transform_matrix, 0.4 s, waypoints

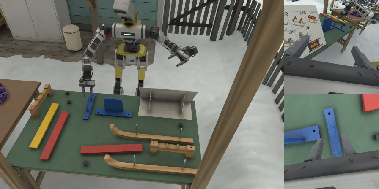R 669 -233 132, 47 1 -88, 4 -100 0, 46. L 316 404 264, 59 -78 -19, -80 -60 -3, 110. Base. Camera 1825 290 1318, -72 -6 -69, -11 99 2
right matrix: 0.881 0.038 0.472 0.669 0.036 -0.999 0.015 -0.233 0.472 0.004 -0.881 0.132; gripper: 0.046
left matrix: 0.093 -0.799 0.594 0.316 -0.165 -0.601 -0.782 0.404 0.982 -0.026 -0.188 0.264; gripper: 0.110
base: 0.000 0.000 0.000

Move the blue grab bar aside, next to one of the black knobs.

right matrix: 0.880 0.038 0.473 0.669 0.035 -0.999 0.015 -0.232 0.473 0.003 -0.881 0.059
